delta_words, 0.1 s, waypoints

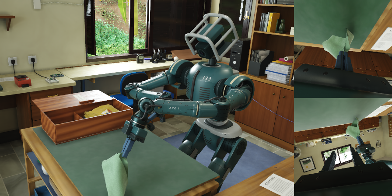R -1 558 1318, -58 25 -78, 80 0 -60, 45. L -70 583 1025, -38 88 -28, 51 -6 -86, 2. Base. Camera 764, 1 32 95, 100 -3 0

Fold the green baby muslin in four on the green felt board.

R right 0 L left 5 up 64 away 12 tipnear 2 cw 5 tipright 1 close 1 B500500500
